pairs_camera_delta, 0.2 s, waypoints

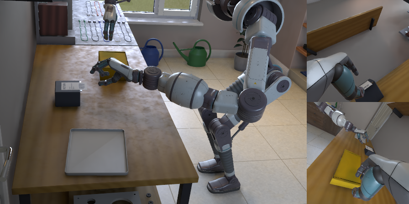R -242 -376 2131, -9 87 49, -10 48 -87, 38, tips 21 29 153, 30 87 154, 6 87 154. L -253 -115 1723, -86 41 31, 50 78 37, 27, tips 21 -24 153, 22 -89 155, 8 -54 93. Base. Camera 1633, 9 -87 -48

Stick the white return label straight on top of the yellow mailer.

R: position x=+0 y=+0 z=+0 grip=-1 thumb thumb_x=+0 thumb_y=+0 thumb_z=+0 index index_x=+0 index_y=+0 index_z=+0 middle middle_x=+0 middle_y=+0 middle_z=+0 | L: position x=-20 y=+25 z=+12 rotation rx=+0.4 ry=-1.2 rz=+0.2 grip=-5 thumb thumb_x=+0 thumb_y=-4 thumb_z=+0 index index_x=+0 index_y=+3 index_z=+0 middle middle_x=+0 middle_y=-1 middle_z=+0 | base forward=+0 left=+0 turn_left=+0.0
